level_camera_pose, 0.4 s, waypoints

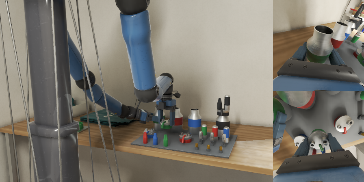R 145 402 1422, 0 100 0, 76 0 -64, 62. L 121 422 1585, 94 26 24, 24 0 -97, 71. Base. Camera 1338, 0 16 99, 100 3 0
R536600606500600500576500436062 L530606646594526524524500403071 B500500500

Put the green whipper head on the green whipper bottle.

R532577630500600500555500417052 L530606646594526524524500403060
